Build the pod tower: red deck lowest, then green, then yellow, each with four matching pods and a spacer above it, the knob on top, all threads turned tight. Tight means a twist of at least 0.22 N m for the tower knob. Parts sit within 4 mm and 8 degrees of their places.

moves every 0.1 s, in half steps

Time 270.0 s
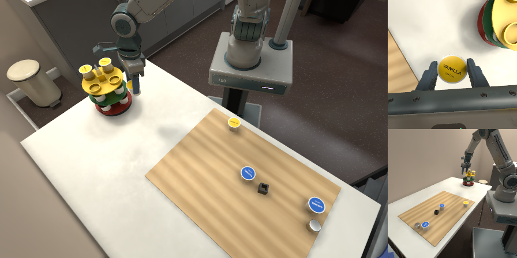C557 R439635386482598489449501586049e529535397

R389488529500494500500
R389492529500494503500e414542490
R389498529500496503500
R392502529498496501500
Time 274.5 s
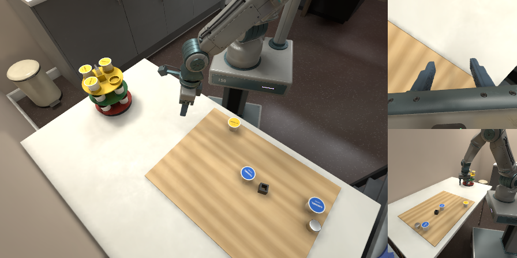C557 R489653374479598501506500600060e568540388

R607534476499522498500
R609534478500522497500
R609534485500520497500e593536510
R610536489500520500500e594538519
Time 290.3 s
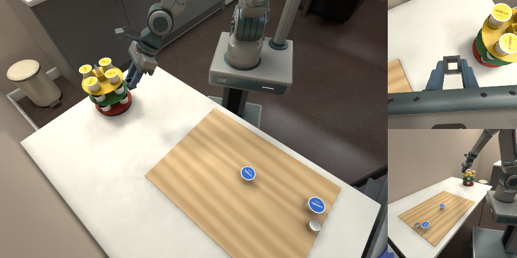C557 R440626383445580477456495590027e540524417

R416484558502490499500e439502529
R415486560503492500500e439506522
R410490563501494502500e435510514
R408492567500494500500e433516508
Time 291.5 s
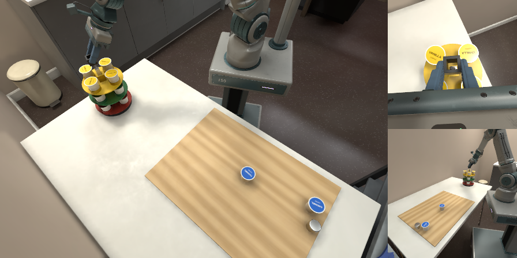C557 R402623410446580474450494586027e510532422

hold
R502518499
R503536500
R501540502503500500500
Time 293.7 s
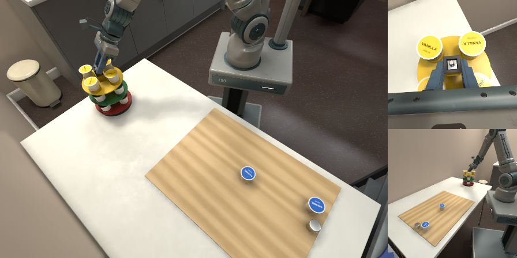C557 R403637411444577469450499587027e502535428

hold
R500500500500500500513
hold
hold
hold
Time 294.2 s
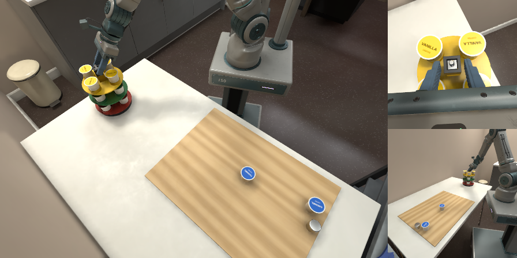C557 R403637411444577469450499587040e502535428

R507492502
R517476510
R530452517
R543428523
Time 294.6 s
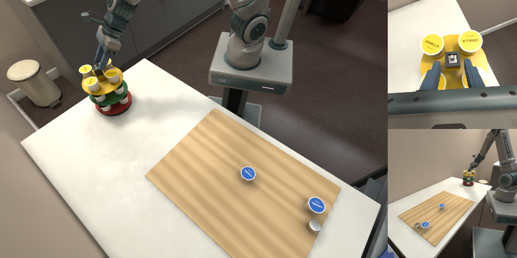C557 R407630413444577469450499587040e506532430

R556430505502494499500
R577462469504488495500
R590496440506482491500
R593514427506480491500
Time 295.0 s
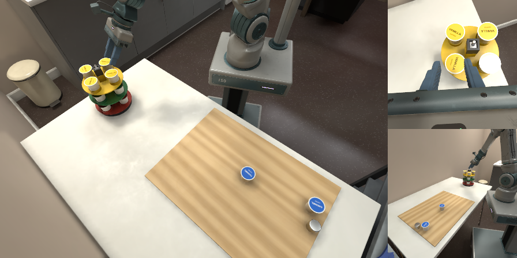C557 R422624406450580466442499582040e521525432

R591520428507478492503
R590524427507478492500
R590524427507478492500
R591524428507478492500
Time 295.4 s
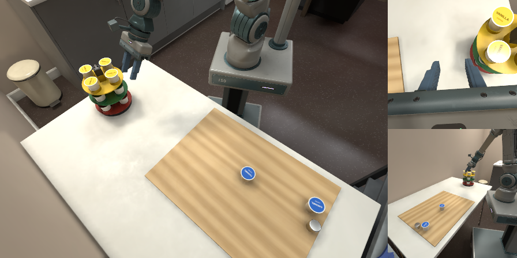C557 R438628393459583463432499573043e528523432

R591522428507480492500
R591524428507480492500
R591524428507480492500
R591524428507478492500
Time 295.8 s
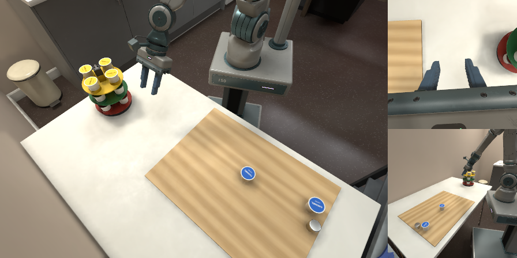C557 R459633377469587462421499561043e533522430

R590524427508478494503
R590524430510478493500
R591524428510480493500
R591524428508480494500
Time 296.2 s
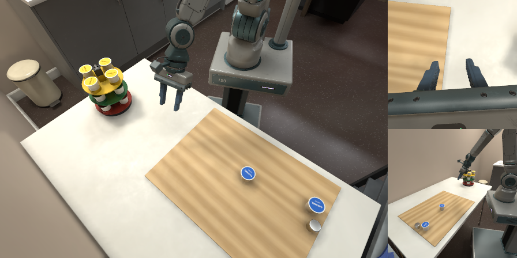C557 R477638362479591464413499549046e536523425

R591524428509478496500
R590524430509478496500
R590522430509480496500
R591522431509480496500
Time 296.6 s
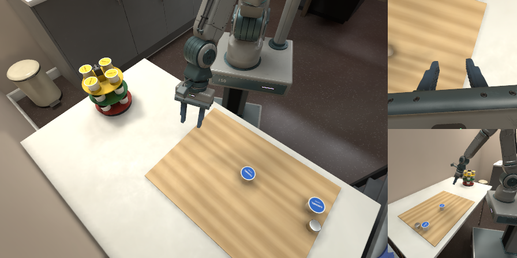C557 R493643350486593467407499537046e539525417

R591522431508478497503e527516447
R590524430508478497500
R590524430509480496500
R588524431510480497500
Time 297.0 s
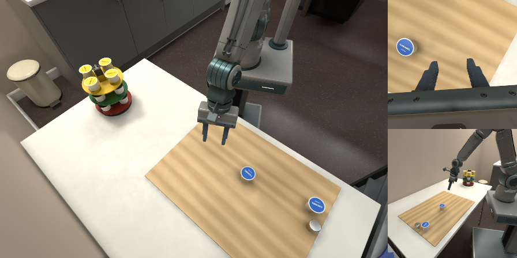C557 R511647335493595471403500523049e545528406

R589522432509478498500
R589522432509478498500
R588522431509480498500
R588524431509480498500
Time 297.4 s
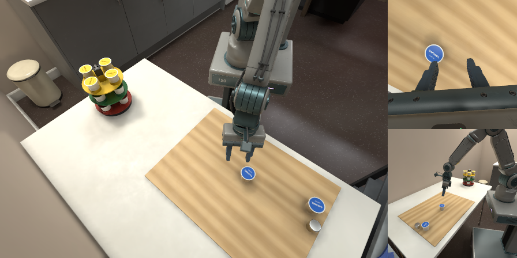C557 R531652319498598478400499507049e551534394

R588524431510480500500
R588524431510478500500
R588522431510478500503
R588522431509480498500
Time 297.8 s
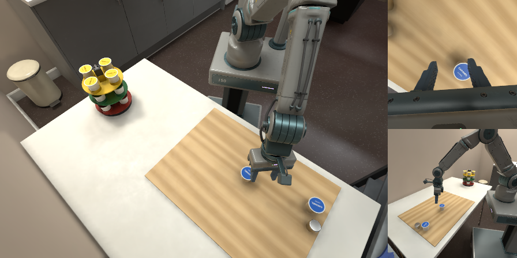C557 R549657305501599485400500492052e559543383

R586522432510480500500
R588524431508480501500
R588524431508478501500
R586522432508478501500
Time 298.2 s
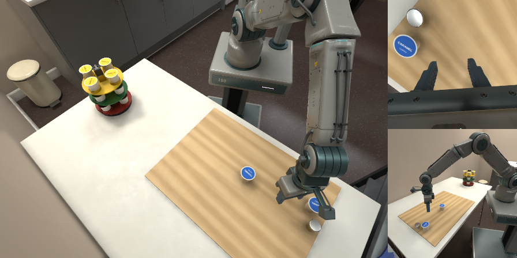C557 R567662291502600493403500477052e566556372

R585522433510480503500
R586522432510480503500
R574520439507482502500
R557516452504486502500
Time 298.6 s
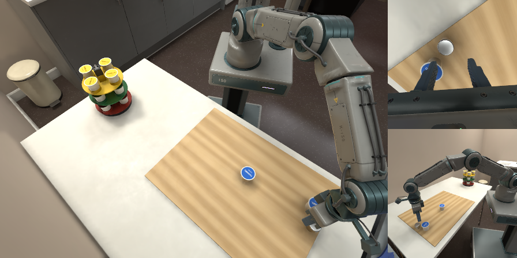C557 R582666279501600499406500465052e572576361

R534508472503492500500
R516502488
hold
hold
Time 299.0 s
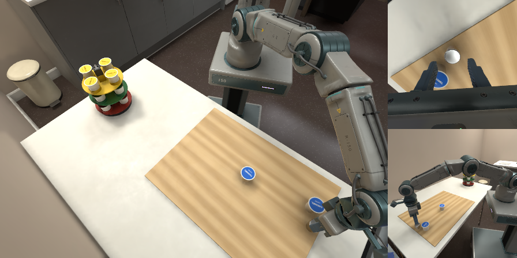C557 R586667275500600501408501462052e574584358

hold
R499516498
R500532500
R500550500
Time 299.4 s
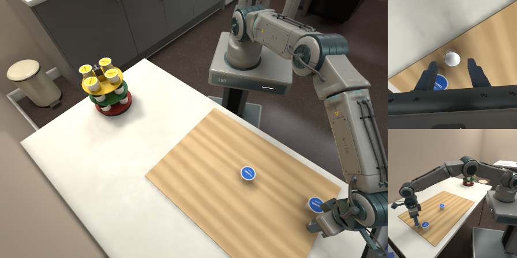C557 R586671275500600500407501462052e574585358

R500552500
R498546501
R498536501
R500520500
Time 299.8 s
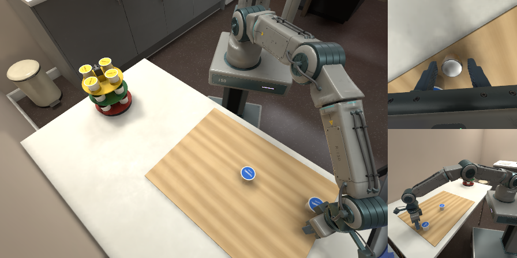C557 R586679275500600501407501462052e574590356

hold
R500502500
hold
R500500500500500500460
R500500500500500500460
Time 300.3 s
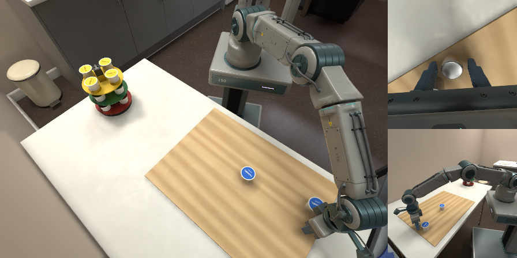C557 R586680275500600500407501462047e574590356

R500500500500500500460
R500500500500500500490
R500502500500500500490
R500500500500500500490
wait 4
R500480500e506488508
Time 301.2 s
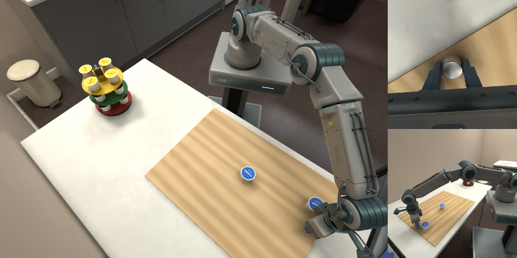C557 R586680275500600500407501462034e574591356

R498458501
R489426508497498500500
R475412519500496500500
R449416536500492500500
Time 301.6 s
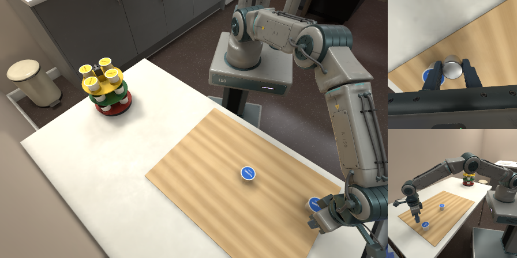C557 R583666278501600500408500460034e574580360

R427438553500488500500
R413456564500484500500
R410464566501484502500
R410472566503484500500
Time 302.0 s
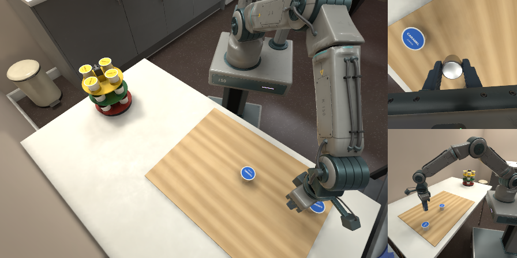C557 R568658289500600499412500452034e566561368

R408476567503484500500
R406478568500484500500
R406478568500484500500
R408478567500484500500e459452546
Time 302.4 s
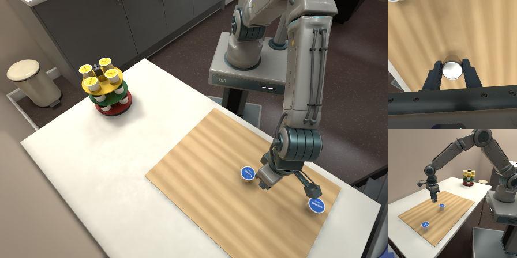C557 R547653305501600499419500441034e556548377

R408478567501484502500e463456543
R408478567501484502500e461460545
R408476567500484500500
R405478567500484500500
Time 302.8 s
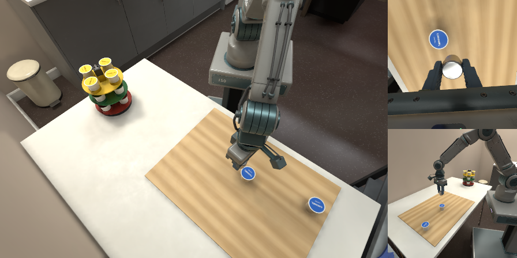C557 R528648318501600499426500432034e547540387

R408476567501484502500
R408478567503484500500
R408478567502484499500
R406478568500484500500
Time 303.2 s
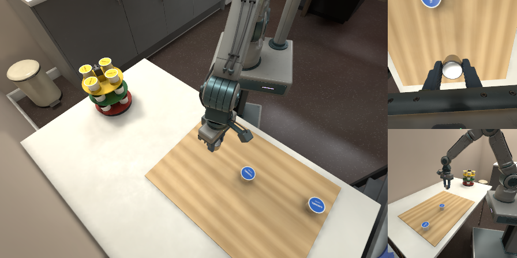C557 R510644332501600500435500424034e539534396

R408478567500484500500
R408478567501484502500
R407478566501486502500
R408478567500486500500
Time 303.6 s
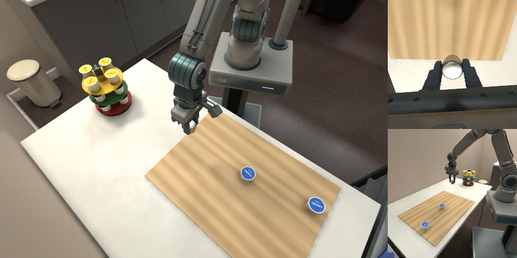C557 R493640344500600500442500418034e532531404

R408478567500484500500
R408478567500484500500
R407476566501484502500
R408478567500484500500
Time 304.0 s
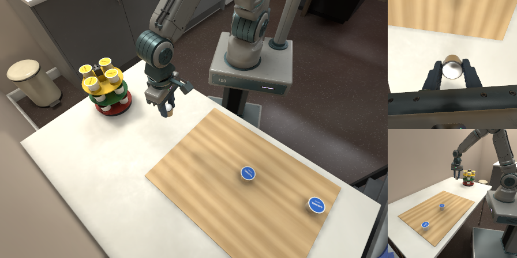C557 R473635360500600500453500412034e526529411

R408478567500484500500e473502518
R408478567500484500500
R407478566501484502500
R406478568501484502500
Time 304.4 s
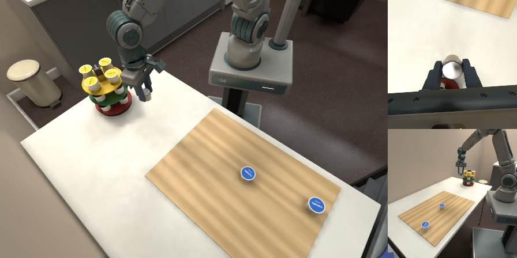C557 R454631373500600500464500407034e520530415

R406478568500484500500
R408478567500484500500
R408480567500484500500
R408478567501484502500
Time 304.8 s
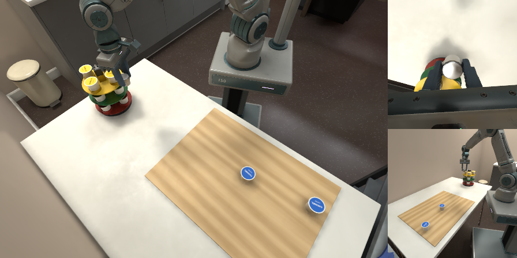C557 R435626387500600500475500403034e511533418

R408478567500484503500
R408478567498484501500
R408478567500484500500
R408478567500484500500
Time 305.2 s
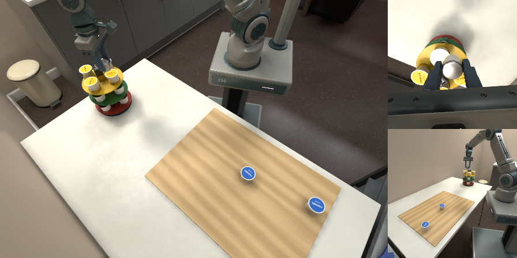C557 R416622401500600500486500401034e500538422

R413480561500486500500
R430484550500488500500
R449488536501492502500
R475494519
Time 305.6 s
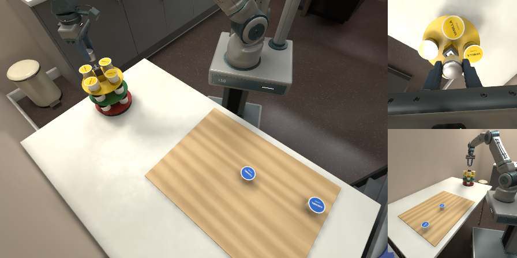C557 R403619411500600500493500400034e489545425

hold
hold
R502498499500498500500
hold
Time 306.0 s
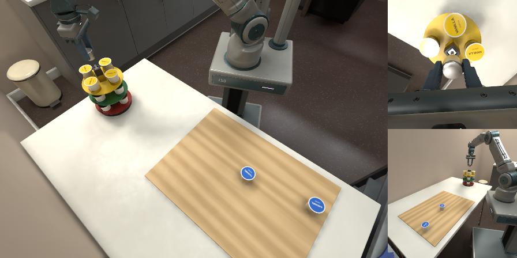C557 R403619411500600500494500400034e488545426

hold
R502514499
R502528499501500502500
R502538499e498504487
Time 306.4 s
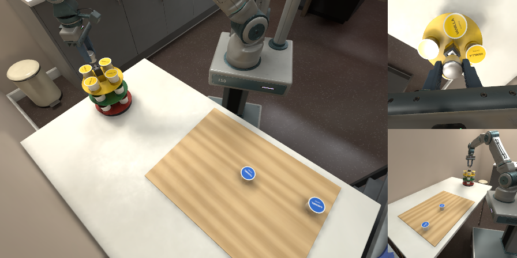C557 R403621411499600500494500400034e488546425

R500534500
R500528500
R500522500
R500512500
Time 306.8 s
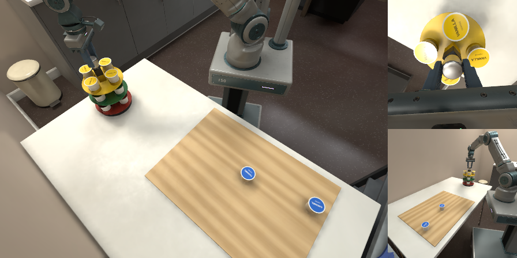C557 R403628411499600500494500400034e488546424

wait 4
R502498499
hold
hold
R502504499
R500506500500508500500
R500506500500546500500
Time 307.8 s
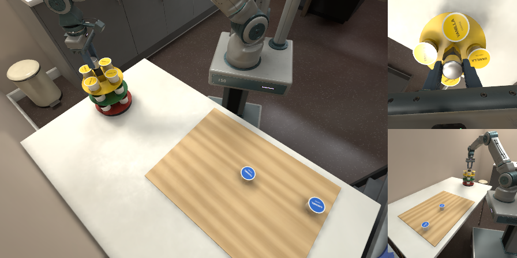C557 R403629411499600500492500400034e487547424

R502502499500586500500
R500500497498608501500
R500500497498614501500
R500500497498616501500
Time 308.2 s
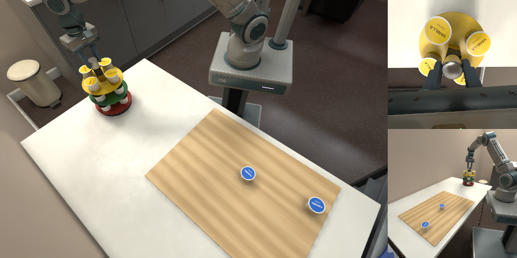C557 R403629411499600501440500420034e488548419

R502500499500616503500
R502500499498614504500e509506468
R502500499498614504500
R502500499498614504500
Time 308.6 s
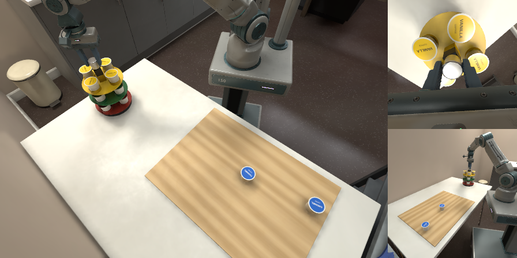C557 R403629411500600501400500498034e489550413

R502500499500616503500
R502500499500616503500
R502500499500614503500
R503500500500614503500e507512467
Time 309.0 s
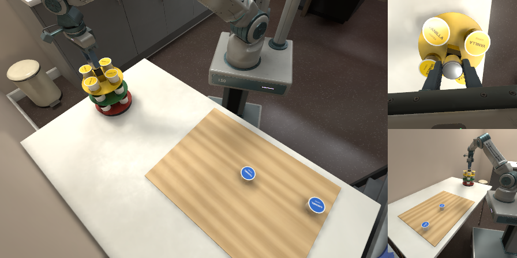C557 R403629411500600500423500564034e489552409

R503500500500614503500
R504500499501616502500
R504500499501616502500
R504500499500614500500
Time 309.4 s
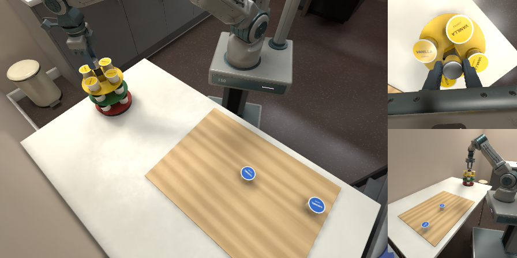C557 R402629411499600500503500600034e490555403

R504500499500614500500
R506500498498614501500e503522468
R506502498498616501500
R506502498498614501500
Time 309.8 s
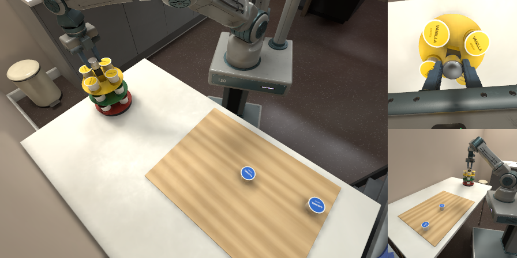C557 R402629411499600501574500568034e490559397

R505502496498614501500
R505502496497614502500
R505502496497616502500e502522476
R505502496498616504500
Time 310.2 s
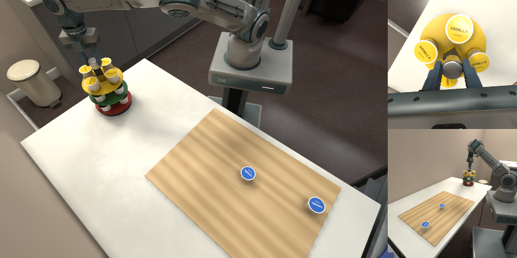C557 R403629412499600501600501494034e489563393

R505502496500614503500
R505502496500614503500
R505502496500614503500e501528474
R505502496500616503500
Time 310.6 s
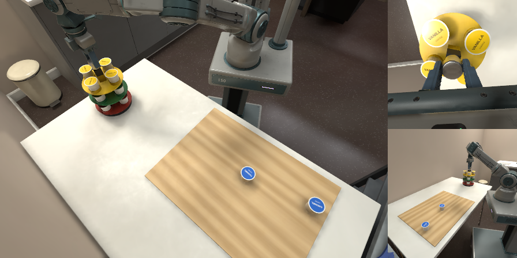C557 R403629411499600500565501424034e489568389

R505502496501616502500
R505502496500614500500
R505502496500606500500e498528484
R505502496500570500500
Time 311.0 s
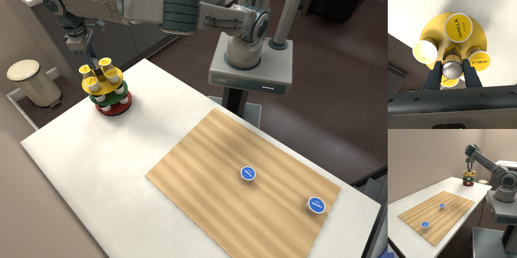C557 R403629411499600500492500400034e489573386

R505502496500530500500
hold
hold
R505502496500456497510
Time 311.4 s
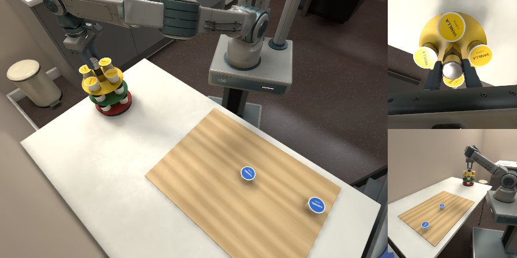C557 R403629411498600501479500402034e489574385

R503500498500412497500
R502500499500388497500e504478512
R498498501502388499500
R500500500502390499500
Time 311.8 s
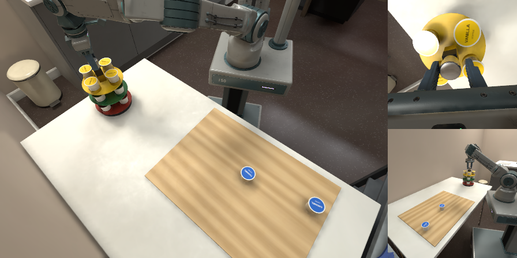C557 R403629411499600501545501411044e489570387

R500498503502390499500
R500500503499390498500e500478517
R498500501499390498500
R500500500500390497500
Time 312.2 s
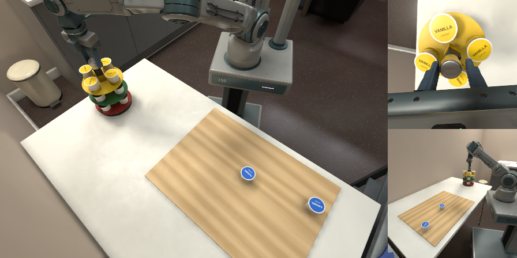C557 R403629411499600500594501467044e490565391

R500498500502388499500
R500498500502388499500e502480519
R500500500502390499500
R502500499502390499500
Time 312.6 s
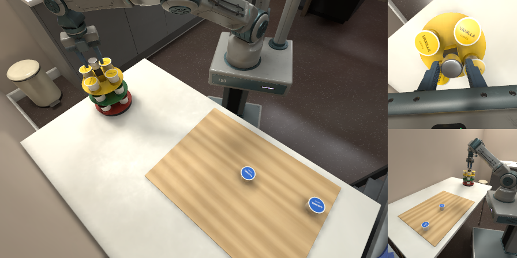C557 R403629411499600501594501534044e490561395

R500500500500390497500
R501498502500390497500
R498500501502388499500e500482523
R500498500500388500500
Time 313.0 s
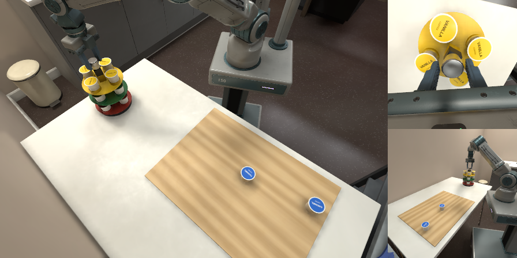C557 R403629411499600501534500594044e490556401

R500498500502390499500
R500500500502390499500
R500500500502390499500e499488521
R500500500500390497500
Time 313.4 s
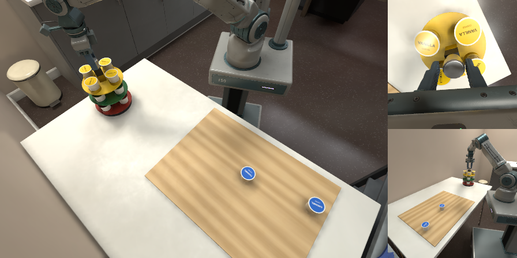C557 R403629411498600501458499591044e490553406

R500500500500390497500
R500500500502390499500
R500498500502388499500
R500498500502388499500
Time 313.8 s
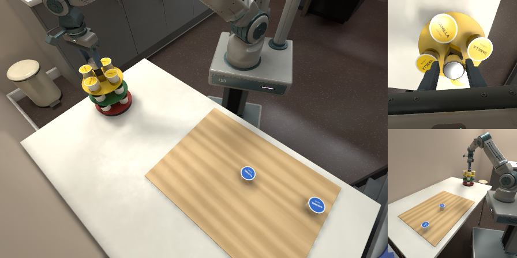C557 R403629411499600501406499535044e489550411

R498500501500396500500e499490521
R501500502500434500500
R502500499500480500460
R500500500500538500460
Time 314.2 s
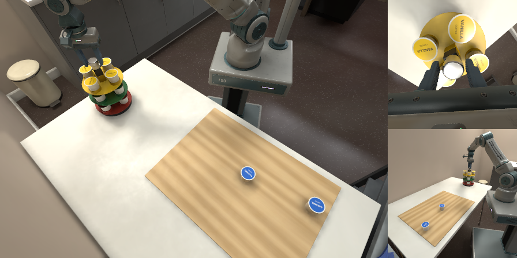C557 R403629411498600501401499488037e489549414

R500500500500584500463
R503500500498608501500
R503500500498612501500
R503500500498612501500
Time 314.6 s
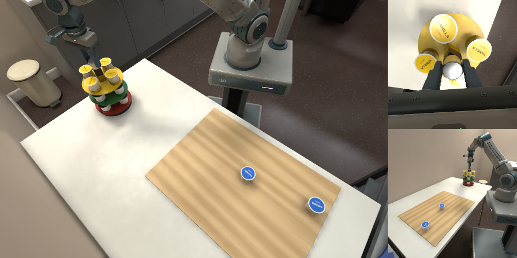C557 R403629411499600500413499550034e489551410

R504500499500614500500e505516466
R504500499500614500500
R504502499500612500500
R506502498498612501500
